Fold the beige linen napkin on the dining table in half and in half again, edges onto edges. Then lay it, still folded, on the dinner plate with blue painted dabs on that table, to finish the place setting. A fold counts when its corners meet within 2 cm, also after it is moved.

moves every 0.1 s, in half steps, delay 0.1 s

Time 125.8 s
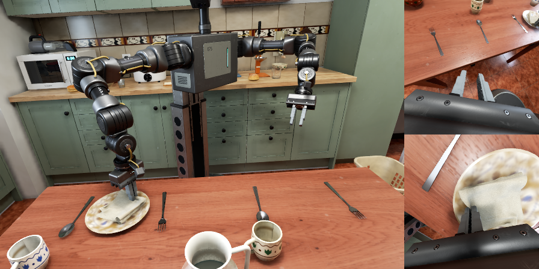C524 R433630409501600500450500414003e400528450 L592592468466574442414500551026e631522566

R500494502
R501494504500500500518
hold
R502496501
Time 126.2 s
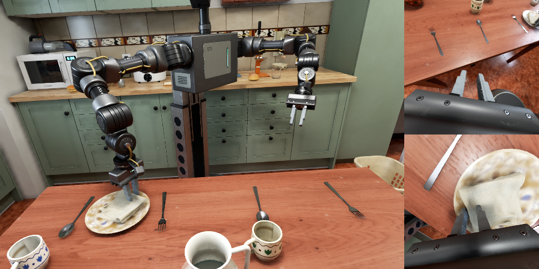C524 R433629409501600500450500414022e399529450 L592592468466574442414500551026e631522566

R502498501
R503484503e494492501
R501460506e485492508
R497450503500512500506
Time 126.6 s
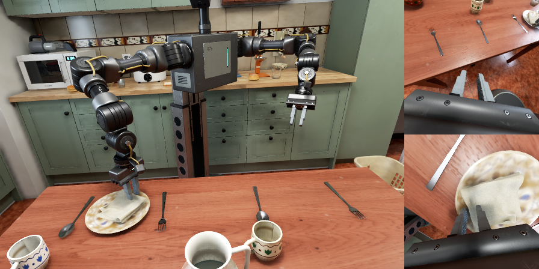C524 R433627410501600500450500413022e399528451 L592592468466574442414500551026e631522566

R487462497500536502500
R475476490500560500500
R464488487500576500500
R453494485502586500500
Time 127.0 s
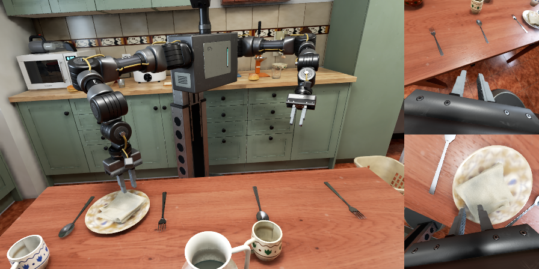C524 R430620409501600499427500432028e396528454 L592592468466574442414500551026e631522566

R448494482502588501500
R448494480500588502500
R449496478499586502500
R453498479500586500500
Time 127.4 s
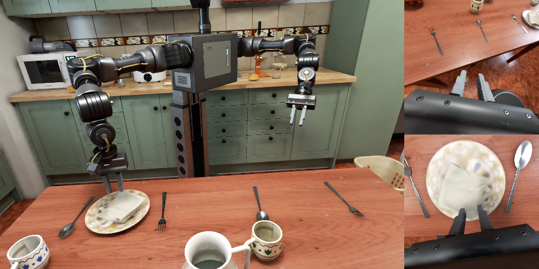C524 R421619406500600500402500480028e394528455 L592592468466574442414500551026e631522566

R457500478500588500500
R463502476500588500500
R465504476500586502500
R465506478500588502500
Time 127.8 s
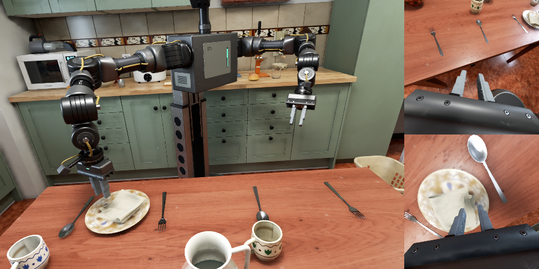C524 R411619400501600500412500548028e395527455 L592592468466574442414500551026e631522566

R467506477498588500500
R467506475498586500500
R467506475500588500500
R474506480500568500500
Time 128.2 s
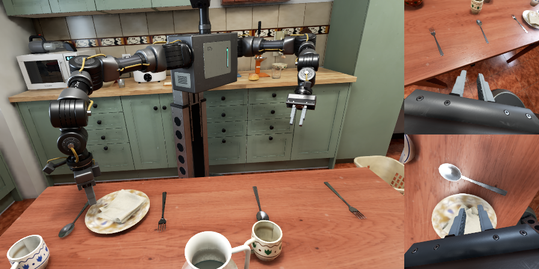C524 R404620395500600500456500590028e398527452 L591592468466574442414500551026e631522566

R489504488500536502500
hold
R500498502
hold
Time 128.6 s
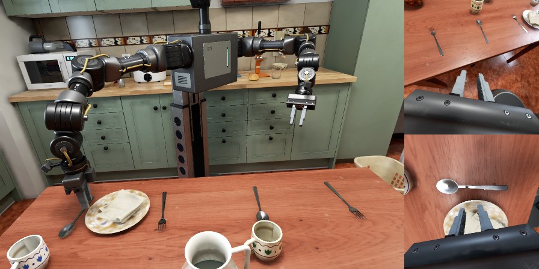C524 R402621393500600500479499598028e401527449 L592592468466574442414500551026e631522566

R501500504500502500534
R510504514501520506500
R519506526505540513500
R525508533506548517500
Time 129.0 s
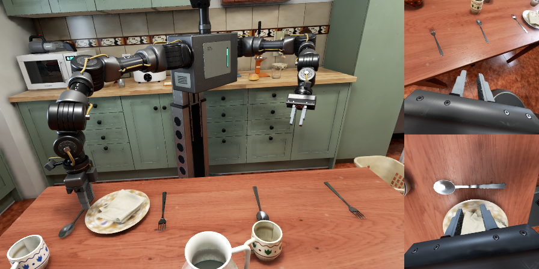C524 R402621395498600501484499599039e400527450 L592592468466574442414500551026e631522566

R525508535507550519500
R525508535507552519500
R525508535509552518500
R525508535508552516500
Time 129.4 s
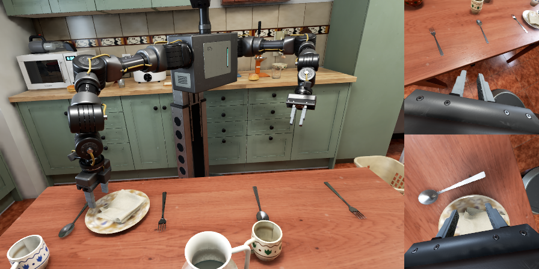C524 R408623402486599509525494597062e403527448 L592592468466574442414500551026e631522566

R525508533508548515500
R516504523505532511500
hold
hold
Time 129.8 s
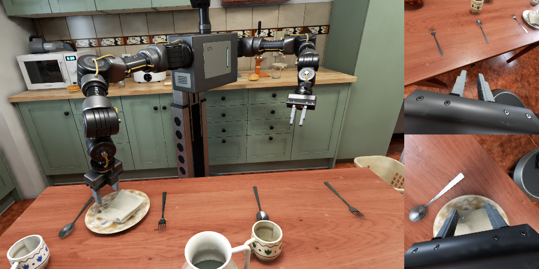C524 R412625408481596518551494586062e408527444 L592592468466574442414500551026e631522566

hold
R499508502500500498503
R499516502497500497500
R497522503
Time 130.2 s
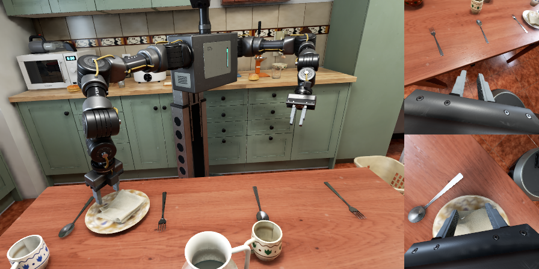C524 R412626408481597518551494586062e408527444 L592592468466574442414500551026e631522566

R499520502498498499500
R500518500
R500514500
R500510500
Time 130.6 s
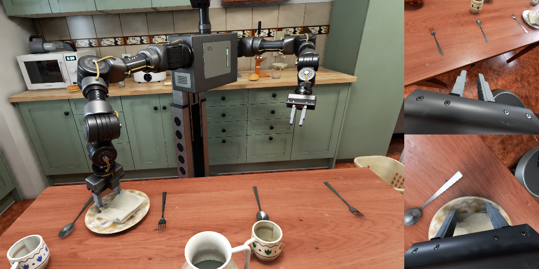C524 R411630408482597517550495586065e408528444 L592592468466574442414500551026e631522566

R500506500498500500497
R500508500498500500490
R500506500500500500490
hold
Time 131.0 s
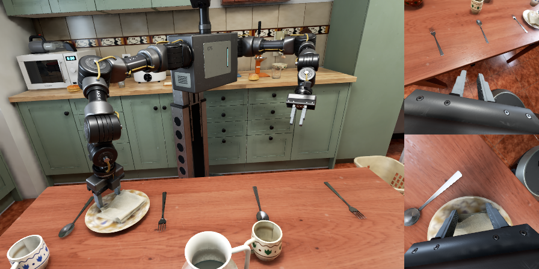C524 R412630408482597516550495586056e408528444 L592592468466574442414500551026e631522566

R498506499498500500510
hold
hold
hold
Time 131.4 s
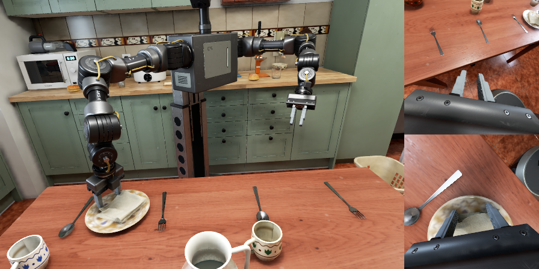C524 R412630408482597516550495586064e408528444 L592592468466574442414500551026e631522566

hold
R498506500500500500504
R498504499498500500508
R495504497
R495504497499500502500
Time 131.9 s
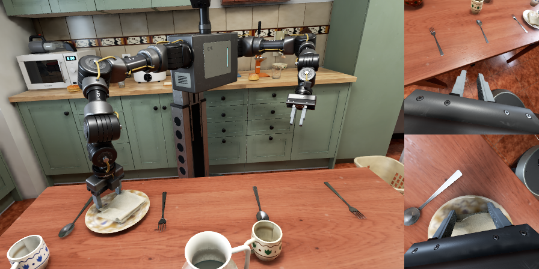C524 R412630408483597516550495586071e408528444 L592592468466574442414500551026e631522566

hold
hold
R498504499500498500504
R497504497502498500508
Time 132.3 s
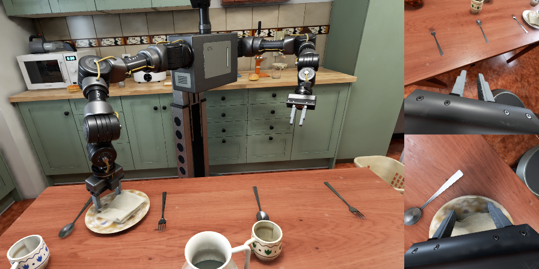C524 R411630407482597516551495586072e408528444 L592592468466574442414500551026e631522566

hold
R496504499500498500500
hold
hold
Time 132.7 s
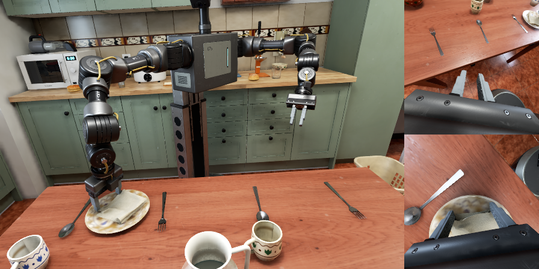C524 R411630407483597517550494587080e409528443 L592592468466574442414500551026e631522566

hold
R498502499495500503500
R498500499491500506494
R499500502
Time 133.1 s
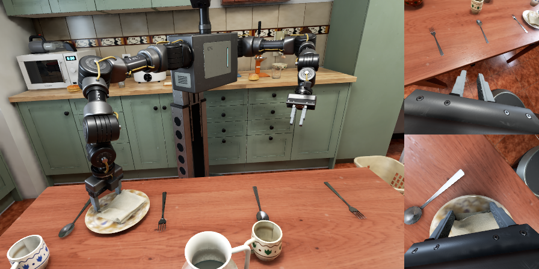C524 R411630407482597515550496587080e408528443 L592592468466574442414500551026e631522566

R499500504497500503492
R501502506
R501502506500500500496
R502502508
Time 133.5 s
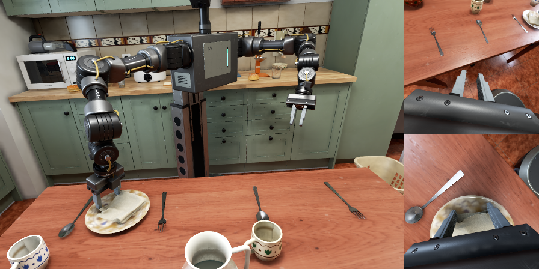C524 R412630408481597513550498587064e407528445 L592592468466574442414500551026e631522566

R501502506502500500500
R501504504507500496500
R499506502509500496500
R498504500509500496500
